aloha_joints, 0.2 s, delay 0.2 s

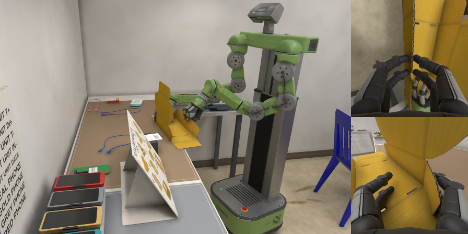R joints 39 -12 58 39 108 -103 28, 566 -279 829, 66 71 -25, 73 -68 1, 72, tips 18 -44 147, 18 44 146, -18 45 147, -18 -45 147. L joints -53 -15 62 71 13 -112 -104, 453 -136 859, 57 -8 -82, 81 -12 57, 6, tips 19 14 145, 18 -8 145, -18 -7 145, -18 16 146. Torso joints 617. Base. Camera 1273 1190 1464, -45 -82 -35, -88 47 3
[-0.932, -0.253, 1.077, 1.236, 0.220, -1.960, -1.822, 0.05, 0.019, 0.014, 0.145, 0.018, -0.008, 0.145, -0.018, -0.007, 0.145, -0.018, 0.016, 0.146, 0.679, -0.205, 1.014, 0.688, 1.881, -1.790, 0.497, 0.57, 0.018, -0.044, 0.147, 0.018, 0.044, 0.146, -0.018, 0.045, 0.147, -0.018, -0.045, 0.147, 0.617, 0.000, 0.000, 0.000]

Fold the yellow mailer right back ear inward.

[-0.774, 0.060, 1.102, 0.859, 0.593, -2.200, -1.788, 0.28, 0.019, 0.023, 0.147, 0.018, -0.029, 0.146, -0.018, -0.027, 0.146, -0.018, 0.023, 0.147, 0.672, -0.209, 0.987, 0.693, 1.846, -1.765, 0.430, 0.55, 0.018, -0.044, 0.147, 0.018, 0.041, 0.147, -0.018, 0.035, 0.146, -0.018, -0.039, 0.148, 0.616, 0.000, 0.000, 0.000]
